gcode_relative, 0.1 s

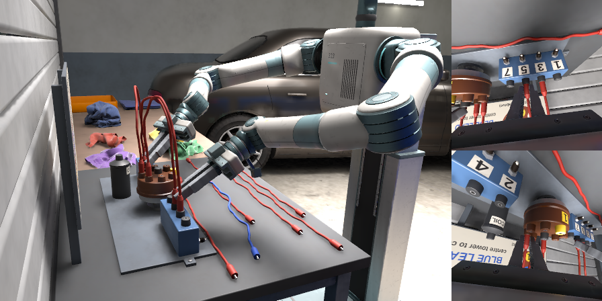R 782 -36 138, 72 42 -55, -50 87 -1, 14. L 744 173 110, 84 0 -55, 0 100 0, 14. Base. Camera 964 982 471, -38 -88 -28, -92 39 2

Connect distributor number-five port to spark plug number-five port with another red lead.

T1 G91 G1 X0.0 Y0.0 Z0.0 A0.0 B0.0 C0.0 S0.0
T2 G91 G1 X0.0 Y0.0 Z0.0 A0.0 B0.0 C0.0 S0.2
